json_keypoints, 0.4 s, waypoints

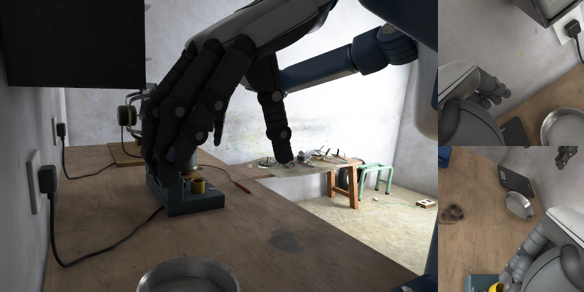R 649 -357 1064, 0 -1 -100, 50 87 0, 0, tips 30 63 114, 25 66 176, 9 62 105, -15 57 94, -31 55 85. L 823 30 1131, 0 0 -100, -100 0 0, 136, tips 21 15 175, 30 -148 177, 6 -149 178, -18 -150 173, -40 -147 146. Camera 978 307 1215, -44 -87 -22, -89 45 4
{"right": {"points": [648.6, -356.3, 1183.7, 643.6, -365.6, 1063.7, 653.6, -348.3, 1063.6], "thumb": [29.7, 62.6, 113.9], "index": [24.9, 66.4, 176.4], "middle": [8.8, 61.8, 105.5], "ring": [-14.5, 56.6, 93.9], "little": [-31.4, 55.0, 85.1]}, "left": {"points": [823.7, 29.4, 1251.0, 745.3, 29.7, 1131.2, 901.6, 29.7, 1130.8], "thumb": [21.3, 15.4, 175.3], "index": [29.9, -148.5, 177.0], "middle": [5.6, -149.0, 177.9], "ring": [-17.8, -150.0, 172.6], "little": [-39.9, -147.0, 145.9]}}

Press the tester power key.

{"right": {"points": [660.2, -355.1, 1090.1, 655.9, -364.5, 970.1, 665.9, -347.2, 970.1], "thumb": [29.7, 62.7, 113.7], "index": [24.0, 67.4, 176.9], "middle": [8.8, 61.8, 105.4], "ring": [-14.5, 56.6, 93.8], "little": [-31.4, 55.1, 85.6]}, "left": {"points": [824.2, 28.9, 1250.8, 745.7, 29.2, 1131.1, 902.0, 29.2, 1130.6]}}
